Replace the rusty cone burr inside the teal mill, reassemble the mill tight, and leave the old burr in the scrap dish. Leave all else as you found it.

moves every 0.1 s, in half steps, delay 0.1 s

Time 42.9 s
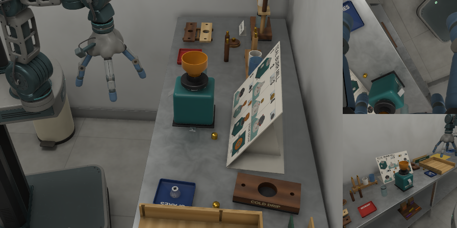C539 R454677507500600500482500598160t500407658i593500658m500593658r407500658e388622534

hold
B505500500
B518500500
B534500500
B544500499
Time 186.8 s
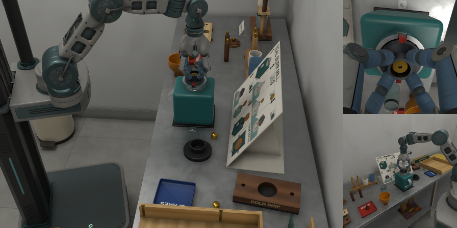C539 R518716569500600500431500573031t500476657i526500657m500525657r476500657e449638551

R500508500
R500508500
R500508500
R498508501
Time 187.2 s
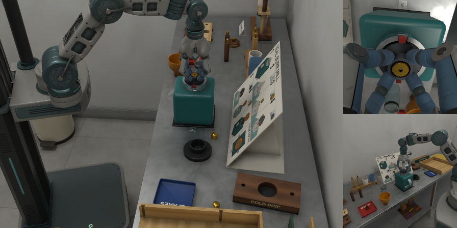C539 R518718569500600500431500573031t500476657i526500657m500525657r476500657e450639551

R498506501
hold
hold
R500498500
hold
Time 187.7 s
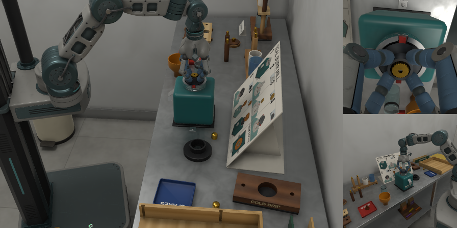C539 R518718569500600500431500573031t500476657i525500657m500525657r476500657e450639551

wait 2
R500502500t500517492i471501484m501472484r529501484
R500508500500498500500t500508497i486500494m500487494r514500494
Rt500499500i501500500m500501500r499500500
R500504500t500497500i503500500m500503500r497500500
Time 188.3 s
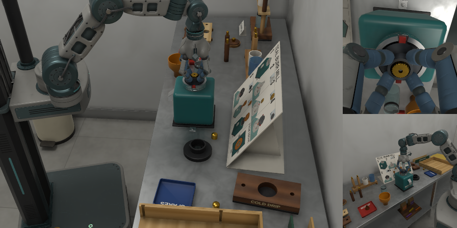C539 R518718569500600500431500572031t500475657i526500657m500526657r476500657e450639551

R498486501t500496500i504500500m500504500r496500500
R499462498t500487500i513500500m500513500r486500500
R499438489500502500500t500479500i520500500m500520500r478500500
R500434476500504500500t500483500i517500500r482500500
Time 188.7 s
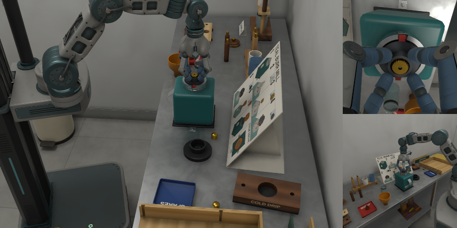C539 R518715569500600500431500572043t500469657i531500657m500531657r470500657e449638551

R502450446500506500500t500491500i510500500m500510500r490500500
R501474416500506500500
R503502393500508500500
R502528385498510501500
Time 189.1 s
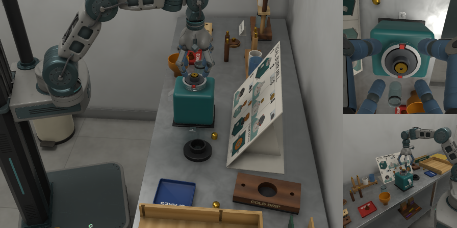C539 R518704558500600500433500575076t500453657i548500657m500547657r453500658e447635546

R503550386498512501500e501520455
R501564394500512500500e507528453
R500578405500512500500
R502590418499510498500
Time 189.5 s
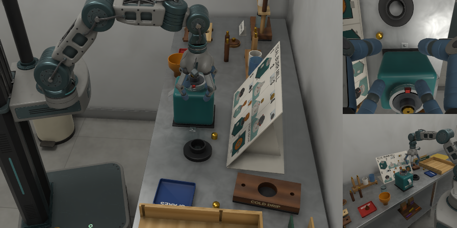C539 R518714534499600500440499580076t500452657i548500657m500548657r453500658e447639536

R502598437499510498500
R501598455499510498500
R500580476
R500556491
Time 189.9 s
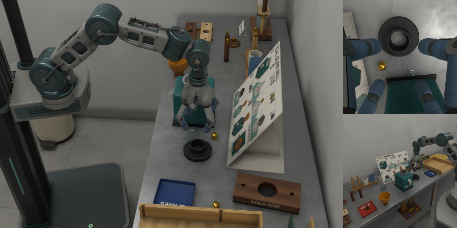C539 R519734519500600501446499584076t500452657i548500657m500548657r453500658e451646529

R500528500
hold
hold
hold
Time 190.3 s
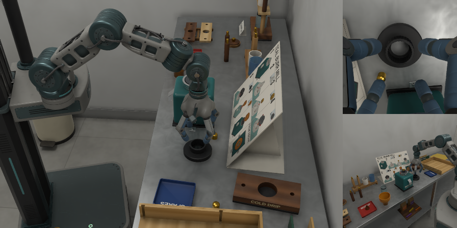C539 R519742518500600500446500584076t500452657i548500657m500548657r453500658e453648529

R500520500
R500542500e512524497
R500558500e514532496
R500560500
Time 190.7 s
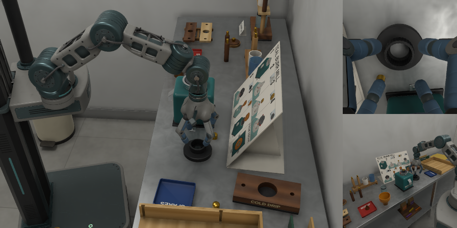C539 R519746518500600500446500584076t500452657i548500657m500548657r453500658e454651528

R500548500
R500532500
R500514500
hold
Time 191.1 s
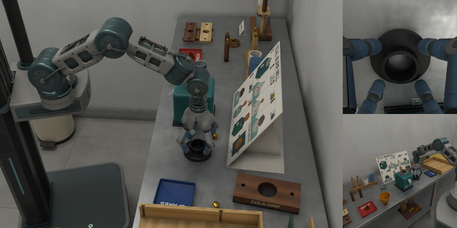C539 R519756518500600500446500584076t500452657i548500657m500548657r453500658e457656528

hold
Rt500505500i495500500m500495500r506500500
Rt500511500i488500500m500489500r512500500
Rt500511500m500489500r512500500
Rt500511500i489500500m500489500r511500500
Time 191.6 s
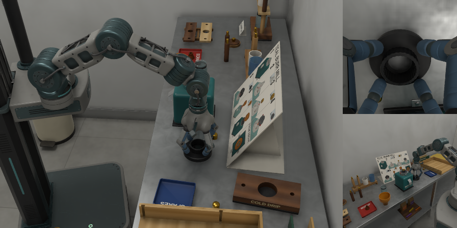C539 R519757518500600500446500584067t500457657i543500657m500543657r457500658e457656528

Rt500503499i495500499m500495499r506500498
R500500500500498500500t500510496i483500494m500483494r518500493
Rt500519492i470500486m500469486r531500485
R500496500t500523490i465500482m500465482r536500481
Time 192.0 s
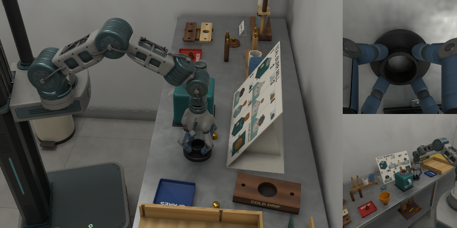C539 R519757518500600500446500584053t500464657i536500657m500537657r464500657e457656528

R500478500r535500482
R500454500500498500500t500521491m500466483
R499422503500490500500
R500396509500484500500
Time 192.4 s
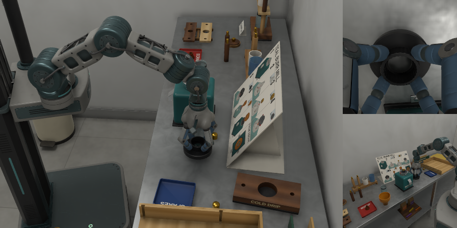C539 R519752518500600500445500584051t500466656i535500657m500535657r465500657e456653528

R501380517500478500500
R500376524501472502500e471462513
R500378538499470503500
R498384554498470501500
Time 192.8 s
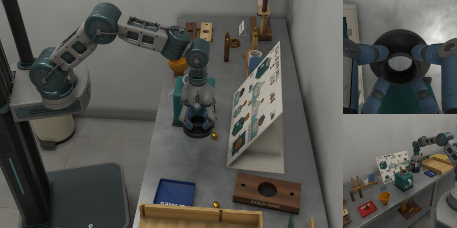C539 R519728521501600500433500574051t500466656i535500657m500535657r465500657e449644530

R499396575500470500500
R499408589501470502500
R499432604501470502500
R499458617501470502500
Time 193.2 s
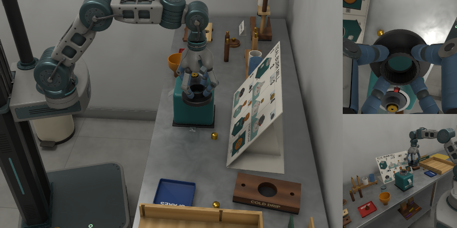C539 R519705536501600500418501557051t500466656i535500657m500535657r465500657e446636538

R497488623500472500500e508500547
R496512616500476500500
R496530588500484500500
R500540557501490502500
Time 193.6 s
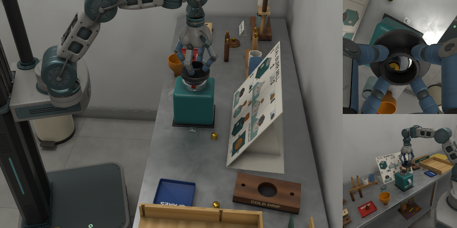C539 R518701561500600500408500539051t500466656i535500657m500535657r465500657e447635548

R500540524
R501536506
R500520500
hold
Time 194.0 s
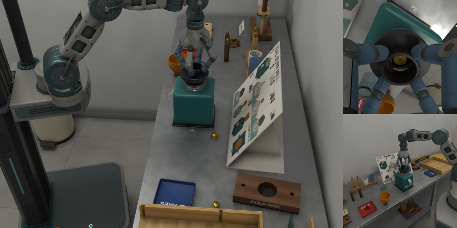C539 R518710569499600500406500535051t500466656i535500657m500535657r465500657e449637551

hold
R499500498
hold
R500502500
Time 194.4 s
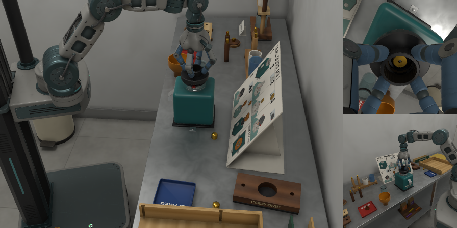C539 R518711568500600500406500535051t500466656i535500657m500535657r465500657e449637551

R500506500
R500510500
R500510500
R498508501
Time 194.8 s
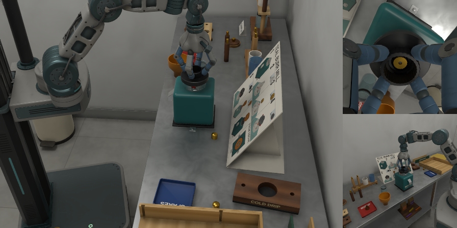C539 R518712568500600500406500535051t500466656i535500657m500535657r465500657e449637551

R500500500
hold
hold
hold
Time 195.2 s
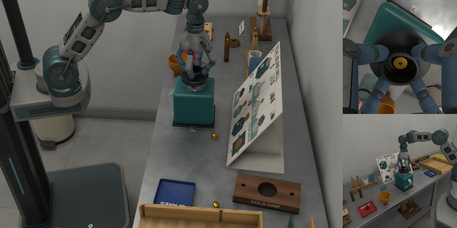C539 R518712568500600500406500535051t500466656i535500657m500535657r465500657e449637550

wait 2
R501502502
hold
R502502504
R499500503
R496500502
